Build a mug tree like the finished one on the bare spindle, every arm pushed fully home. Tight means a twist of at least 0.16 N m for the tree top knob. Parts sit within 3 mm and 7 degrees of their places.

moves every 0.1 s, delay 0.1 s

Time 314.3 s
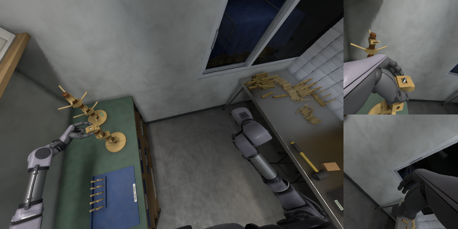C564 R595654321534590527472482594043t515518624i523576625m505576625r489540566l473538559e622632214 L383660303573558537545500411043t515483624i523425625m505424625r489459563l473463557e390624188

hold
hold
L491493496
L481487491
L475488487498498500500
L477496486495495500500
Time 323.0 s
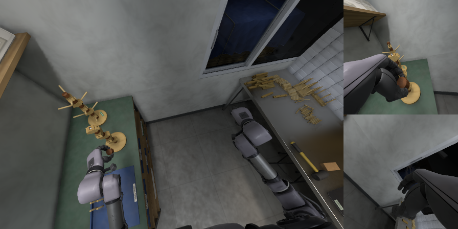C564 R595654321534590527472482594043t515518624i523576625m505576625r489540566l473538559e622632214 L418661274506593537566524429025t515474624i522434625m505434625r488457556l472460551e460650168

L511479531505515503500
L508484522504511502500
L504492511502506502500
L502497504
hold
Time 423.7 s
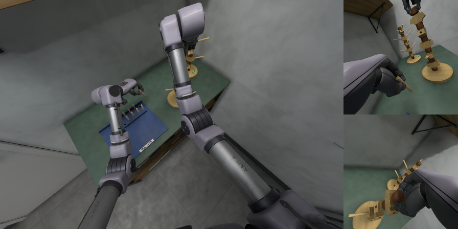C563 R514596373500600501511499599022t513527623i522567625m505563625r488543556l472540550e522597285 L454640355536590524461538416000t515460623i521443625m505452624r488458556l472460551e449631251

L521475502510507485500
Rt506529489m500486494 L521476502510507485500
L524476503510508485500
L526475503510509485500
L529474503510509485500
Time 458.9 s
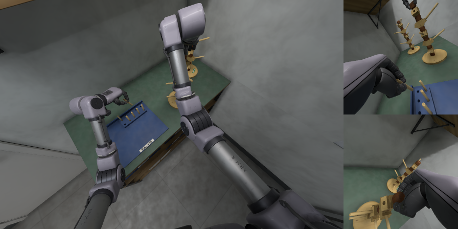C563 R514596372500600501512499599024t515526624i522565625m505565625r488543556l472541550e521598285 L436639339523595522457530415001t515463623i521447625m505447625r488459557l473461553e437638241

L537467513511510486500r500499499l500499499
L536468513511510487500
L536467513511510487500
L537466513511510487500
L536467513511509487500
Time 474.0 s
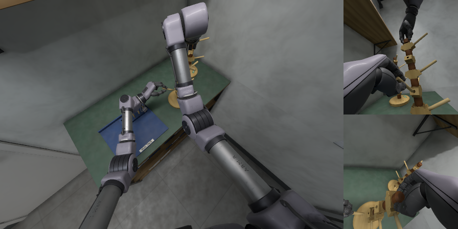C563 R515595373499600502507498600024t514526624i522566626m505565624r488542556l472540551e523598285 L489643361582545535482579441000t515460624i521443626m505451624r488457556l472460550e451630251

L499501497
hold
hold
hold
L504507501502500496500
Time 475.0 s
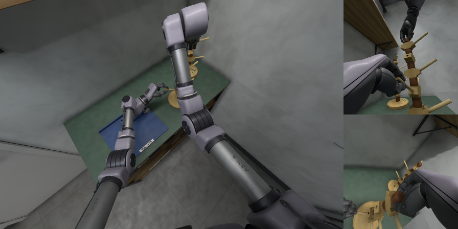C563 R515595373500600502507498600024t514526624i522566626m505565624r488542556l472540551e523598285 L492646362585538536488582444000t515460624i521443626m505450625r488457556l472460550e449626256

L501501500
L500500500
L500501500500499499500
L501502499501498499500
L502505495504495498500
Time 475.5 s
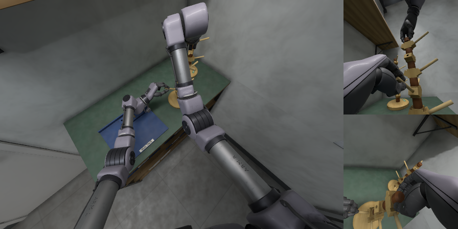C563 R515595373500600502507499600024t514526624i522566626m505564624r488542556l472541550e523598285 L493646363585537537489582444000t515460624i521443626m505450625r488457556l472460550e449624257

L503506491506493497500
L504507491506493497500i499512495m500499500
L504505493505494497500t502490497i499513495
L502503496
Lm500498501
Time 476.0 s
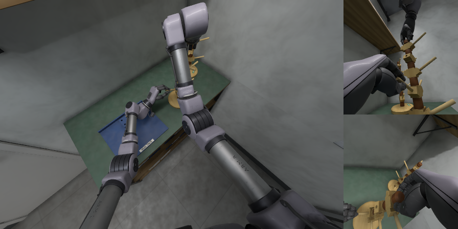C563 R515595373500600501507499600024t514526624i522566626m505564624r488542556l472541550e523598286 L494648361582530549498587451000t515461624i521443625m505451624r488457556l472460550e452630251

hold
hold
L502502499
L504502500
L505502501
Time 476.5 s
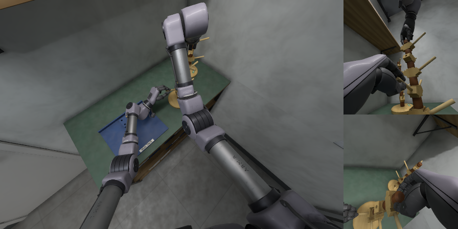C563 R515595373500600502507499600024t515526623i522566626m505564624r488542556l472541550e523598286 L495648361582529549498587451000t515460624i521443625m505451624r488457556l472460550e452631251

L505502501t502489496i499513495
L503503500t502488495i499514494m500499500
L502504499t502487495
Lm500502499
L502502498i499513495
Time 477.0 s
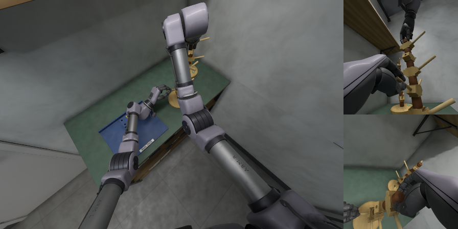C563 R515595373500600502507499600024t514526623i522566626m505564624r488542556l472541550e523598286 L496649362582529549498587451000t515460623i521444625m505449624r488457556l472460550e452629253

L502501498
Lm500500501
hold
L501502499
Rt506529490i498480493m500488496
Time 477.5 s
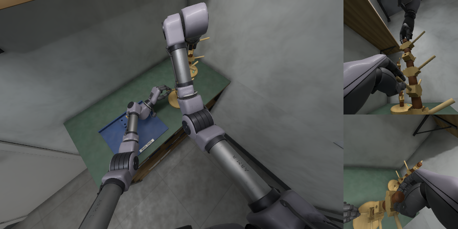C563 R515595373500600502507499600024t514526623i522566626m505564624r488542556l472541550e523598286 L496649362582529549498587451000t515459623i521443625m505450625r488457556l472460550e452629253

hold
Lt501492497i499510496
L499500498t500497499i500503499
L498499497t500501500i500499500
L497500497m500499500
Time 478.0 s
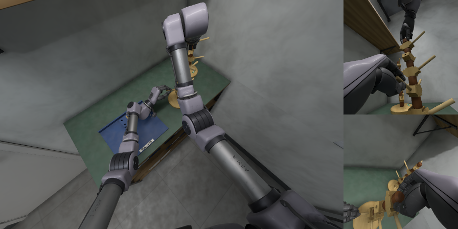C563 R515595373500600501507499600024t515526624i522566626m505564624r488542556l472541550e523598286 L496649362582529549498587451000t515460623i521442626m505450625r488457556l472460550e452629253

L496500496t500501500
L488495492t500501500i500500499m500498500
L480491487499500501500t500503500i500498500m500496500
L471491483496499504500t500508500i501494499m500489500r500501503l500501503
L466494482493498508500t500510500i501491499m500483499r500502506l501502505
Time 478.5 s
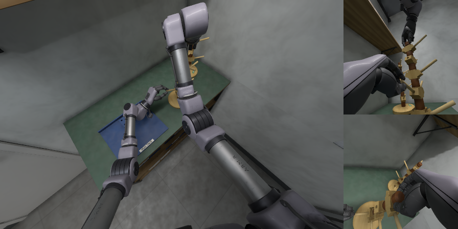C563 R515595373500600501507499600024t515526624i522566626m505564624r488542556l472541550e523598286 L490646359582531548497586450005t515463624i522439626m505447625r488457556l472460550e452634248

L462496481490496511500t500508501i501495500m500487500r500503507l501503506
L462496481488494512500i500499500m500495500r500501506l500502506
L464499481487492513500r500500504
L465502481487492514500r500500503
L468503482487492513500i500501500l500500501
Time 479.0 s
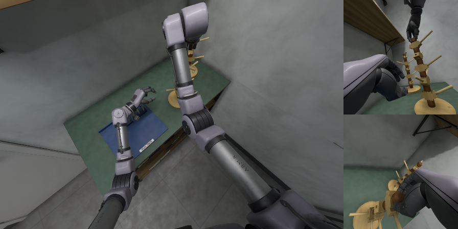C563 R515595373499600501507499600024t515526624i522566626m505564624r488542556l472541550e523598286 L471645350568556547486573433023t515472625i522434625m505434625r489460565l473463558e451644234

L469504482487491513500l500500501
L470505482486491513500
L471506482486491513500
L472505483486492513500
L474506483486493514500
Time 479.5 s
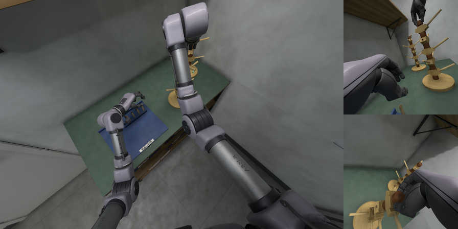C563 R515595373499600501507499600024t515526624i522566626m505564624r488542556l472541550e523598286 L454648341546579541484552416022t515472625i522435625m505434625r489460566l473463559e451647229

L474506483486493514500
L474507483486492513500
L473507483486492513500
Rt504529490 L472507482486492514500
L471507482487492514500
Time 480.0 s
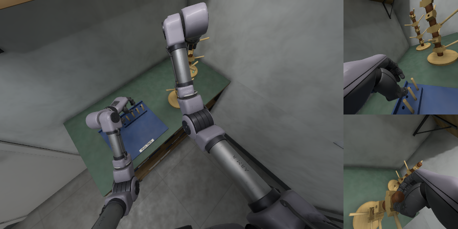C563 R515595373499600501507499600024t515526624i522566626m505564624r488542556l472541550e523598286 L439651332521595524487527405022t515472625i522435625m505434625r489460566l473463559e451646229

L473507481487492513500
L478505484489494511500
L484503487491496508500
L491502492
L496501496498499502500
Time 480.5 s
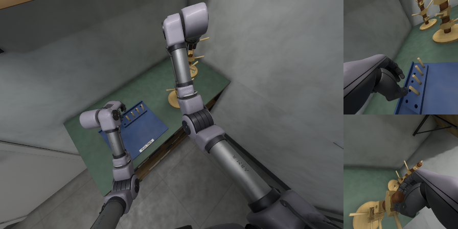C563 R515595373500600501507499600024t514526624i522566626m505564624r488542556l472541550e523598286 L427654324501600508495508400022t515472625i522435625m505434625r489460566l473463559e451645231

hold
L501501499
hold
hold
L503511499
L505522500
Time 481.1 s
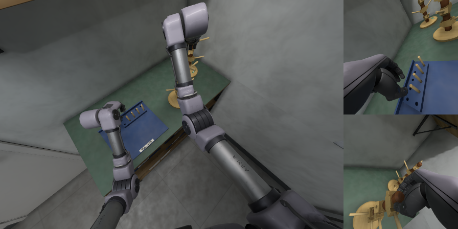C563 R515595373500600501507499600024t514526624i522566626m505564624r488542556l472541550e523598286 L426654324500600507496507400022t515472625i522435625m505434625r489460566l473463559e451645232

L506531500
L504532500t500498500i500501500m500501500
L502529500t500494500i500504500m500504500
L501523499
L500514499t500495500i500504500m500504500
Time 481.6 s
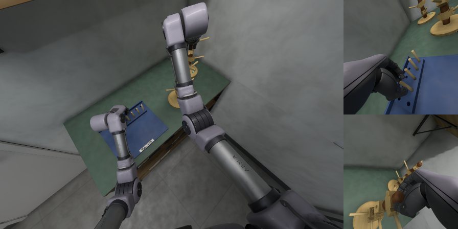C563 R515595373500600501507499600024t514526624i522566626m505564624r488542556l472541550e523598286 L429667325500600507496507400020t515470625i522436625m505436625r489460566l473463559e454647227

Lt500495500i500504500m500504500
Lt500495500i500504500m500504500
Lt500495500i500505500m500504500
Lt500495500i500505500m500505500
Li500505500m500505500
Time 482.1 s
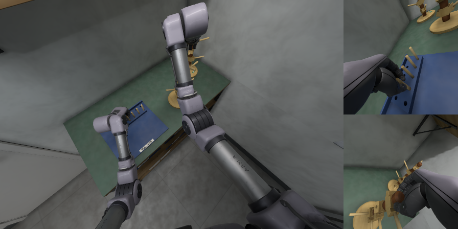C563 R515595373500600501507499600024t514526624i522566626m505564624r488542556l472541550e523598286 L429670325500600507496507400006t515463625i521442625m505442625r489460566l473463559e454648226

Lt500498499i500501500m500501500
Lt501491497i500503499m500503498r500500499l500500499
L500499498t502484494i500506498m500505497r500500497l500500497
L500491498t502481493i499508497m500508496
L500481498i499508496r500500497
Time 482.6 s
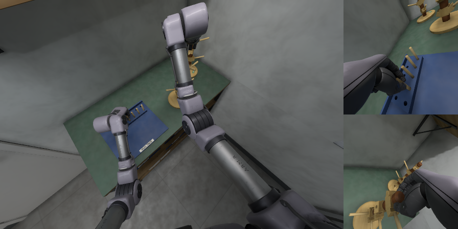C563 R515595373500600501507499600024t514526624i522566626m505564624r488542556l472541550e523598286 L429670325500600507496507400002t515460624i521444626m505443625r489460565l473463558e454648226

L500474498i499509497m500510496r500500497l500500498
L501470497500501499500t501486495i499507497m500509496l500500498
L506467494503505495500t501489496i500505498m500507496r500500497l500500498
L511465491506509492500r500499497l500500498
L517465492508512490500t501488495m500508496l500499498
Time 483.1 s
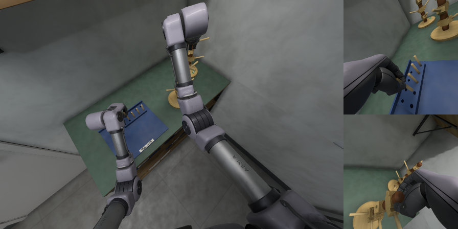C563 R515595373500600501507499600024t514526624i522566626m505564624r488542556l472541550e523598285 L430657324503600509493509401000t515459624i521446625m505443625r489460560l473463555e453646230

L522467497509513489500t501486495i500506498r500499498l500499498
L526470505511513489500t501484494i499507498m500509496r500499498l500499498
L528474512512512488500m500510496
L529476517512511488500i499508497r500499499l500499499
L529477520512511488500r500499499l500499499
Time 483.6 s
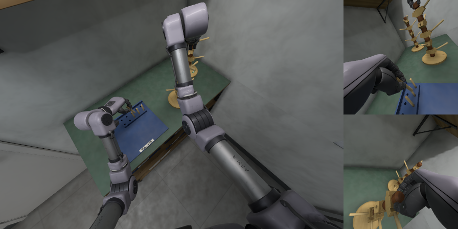C563 R515595373500600501507499600024t514526624i522566626m505564624r488542556l472541550e523598286 L442640326524594523476529407000t515459624i521446625m505443625r488458557l473461552e449646230

L529477521512511488500
L527479521511511488500
L527480521512511487500
L526482521512510488500
L526483521512511488500
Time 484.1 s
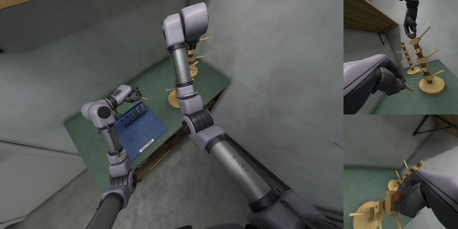C563 R515595373500600501507499600024t514526624i522566626m505564624r488542556l472541550e523598286 L458628338548581534468553421000t515459624i521446625m505443625r488457556l472461551e448642237

L528483523512512488500
L529483524511511489500
L533481525512511489500
L535479525512511489500
L533479523511510489500
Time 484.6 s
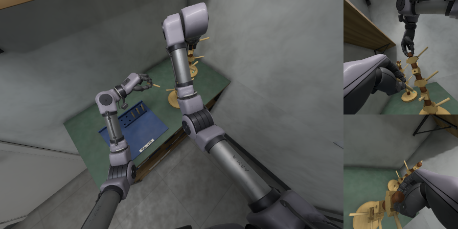C563 R515595373500600502507498600024t514526624i522566626m505564624r488542556l472541550e523598286 L474618350569562537466573441000t515459624i521446625m505443625r488457556l472461551e449635246

L529484519508507491500
L524491515506504493500
L516499509
L510503504t501489497i500504499m500508496l500499500
L505503501500500500500
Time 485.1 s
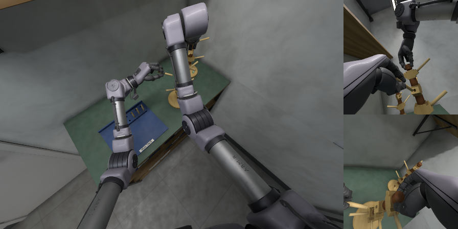C563 R515595373500600502507499600024t514526624i522566626m505564624r488542556l472541550e523598285 L488610360581546536471585455000t515459624i521446625m505443625r488457556l472461551e452627255

Lt501489496
Li500504498
hold
hold
hold
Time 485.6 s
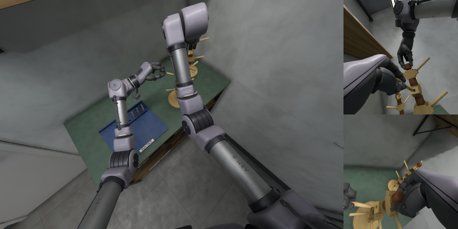C563 R515595373500600501507499600024t514526624i522566626m505564624r488542556l472541550e523598286 L489611360581546536471585455000t515460624i521446625m505443625r488457556l472460551e452626256

hold
L505504501500501499500t501487496m500509496
L510506503500502498500t501487495i500505498
L511506504
L508505503t501486495m500509495
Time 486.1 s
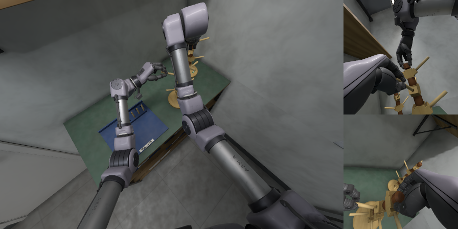C563 R515595373500600501507499600024t514526624i522566626m505564624r488542556l472541550e523598286 L492612361582545535472585456000t515460624i521446625m505443625r488457556l472460551e453625256

L505503502
Li500506498m500510495
L501501500
L500501500t501485494
L501501500500500499500
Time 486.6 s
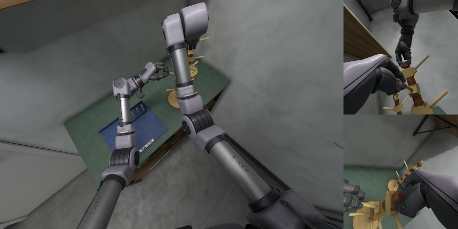C563 R515595373500600501507499600024t514526624i522566626m505564624r488542556l472541550e523598286 L494613363583545535472585456000t515460624i521446625m505443625r488457556l472460551e454624258

L501502499501499499500
L501505495504496497500
L502507492506493495500
L502508492506493495500
L502506494505495496500
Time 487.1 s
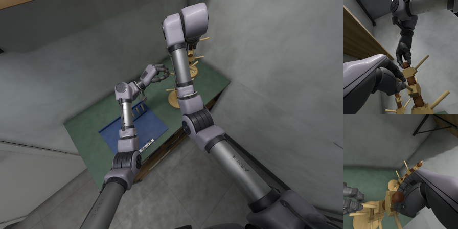C563 R515595373500600501507499600024t514526624i522566626m505564624r488542556l472541550e523598286 L494614362582538542479589460000t515459624i521446625m505443625r488457556l472460551e455627254

Rt505528491i498479492m500488495 L501504497
hold
hold
hold
R499510497 L502501499
L504502500
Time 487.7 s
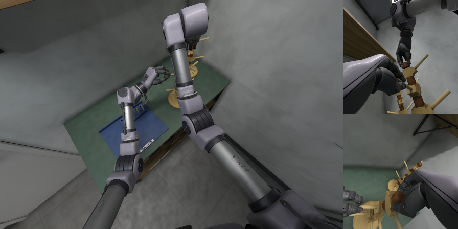C563 R515596373500600501507499600024t514526624i522565625m505564624r488542556l472541550e523598285 L495615361582535546483591462000t515459624i521446625m505443625r488457556l472460551e457630252

L505502501
L505503501
L503503500t501485494m500511494
L503504499
hold
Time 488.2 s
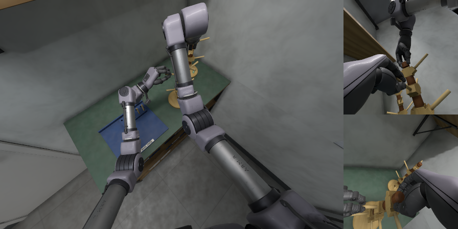C563 R515596373500600501507499600024t514526624i522565625m505564624r488542556l472541550e523598286 L496615362582535546483591462000t515459624i521446625m505443625r488457556l472460551e457629252

L503503498
hold
L503502499
hold
hold
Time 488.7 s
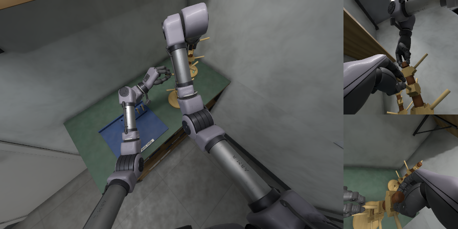C563 R515596373500600501507499600024t514526624i522565625m505564624r488542556l472541550e523598286 L496616362582535546483591462000t515459624i521446625m505443625r488457556l472460551e458629252

L501502498t500492498i500503499m500505498
L500501498t500499500i500500501m500501500
L499501498t500501500i500499500m500499500
R499509497 L498500497
R499505498 L490496493t500501499i500499499m500499499
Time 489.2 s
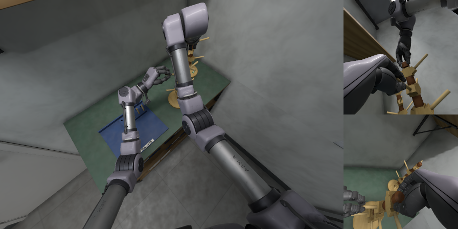C563 R515596373500600501507499600024t514526624i522565625m505564624r488542556l472541550e523598285 L496615362582535546483591462003t515461625i521445625m505442625r488457556l472460551e457630252

R499501499 L480491488i500498500
R499497500 L472493485497499504500t500505499i501494500m500496499
R500493501499499500500 L469499485494499509500t500511500i501491500m500491500r500502505l500502504
R500491501500496500500t505527492i499482494m500492497r500501500 L468505486491498513500t500510500i501492500r500501505l501503505
R499490502501490500500t504529490i498481493m500491496 L468510488490497515500t500506501m500496501r500501505l501502506
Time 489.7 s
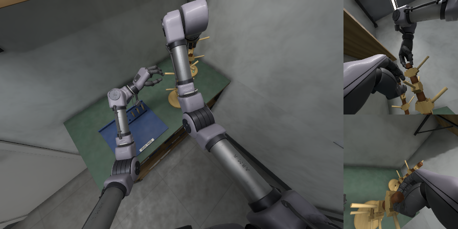C564 R515594373500600499506501600024t515525624i522565625m505563624r488543556l472541550e523596287 L484613356578544545476587457016t515468624i522438625m505435624r488459558l472461553e453633249

R499493501500475500500t504530490m500490496 L469516489489496516500m500500501r500501506l500501505
R500494501500460500500i498480493 L470520490488496516500m500502500
R501496500500453500500 L473522491488496516500m500502500r500501504
R500496500501452500500 L474524491489496516500l500500501
R500497500500451501500 L474526491489496516500
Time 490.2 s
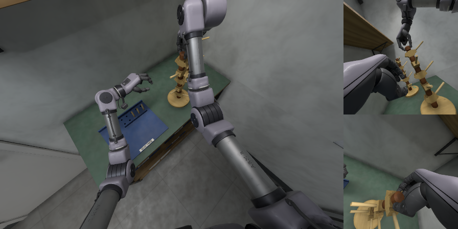C563 R514592373501600499451501587024t516525624i522565626m505563624r488543556l472541550e531594291 L468624350559571538458567439022t515472625i522435625m505434625r489460565l473462559e448635246

R501497500500450501500 L475527491488496516500
R501497500500452501500 L477525492489497516500
R500497500500455501500 L479524492489497515500
R500499501500466501500 L478525492489496515500
R500500501500480501500 L477527492489496516500
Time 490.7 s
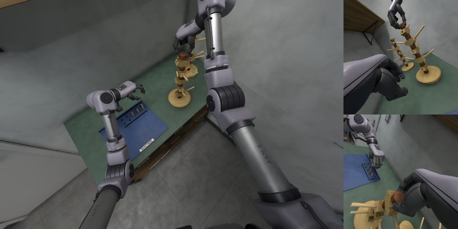C563 R514592373500600500403501523024t516525624i522566626m505563625r488543556l472541550e542579297 L455638345535590525447541425022t515472625i522435625m505435625r489460566l473462559e446636246

R499503500500491500500t503530490 L476529491489496517500
R499506500t502527491i499482494m500491496 L476530491489496517500
R500505500t501513497i499492498m500496498 L480525492490496514500
Rt501500500i500501500m500499500 L485519493492497511500
R501499500500500500500t501499500m500501500 L491510496495498507500
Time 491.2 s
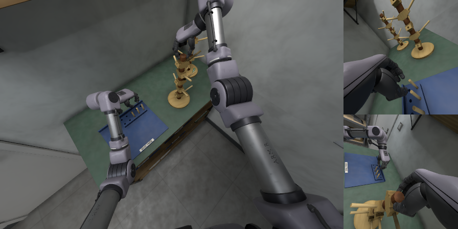C563 R514595373500600500401500511025t515525624i522566626m505564625r488543556l472541550e543571298 L442652340508599509446512417022t515472625i522435625m505435625r489460566l473462559e448635246

Ri500501500 L496505498
Rt500499500m500501500
R500501500500500500500t500498500i500501500m500501500
Rt500495499i501505499m500505499r500499502l500499501
Rt500494500i501509499m500510500r500499505l500499504
Rm500510500r500499505
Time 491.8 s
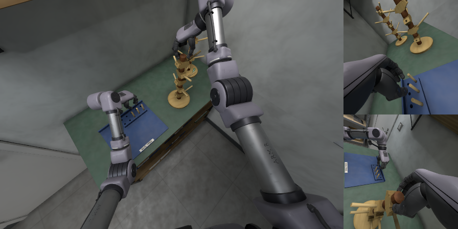C563 R514595373500600500401500511034t516521624i523571625m505569625r488543557l472540551e543572298 L440654339504600506447507416022t515472625i522435625m505435625r489460566l473462559e449635246

R500500500t500498500i500504500m500506500r500499505l500499504
Rm500501500r500499505l500499504
Ri500499500r500499504l500499504 L500499502
Rr500499503l500499504
Rr500499502
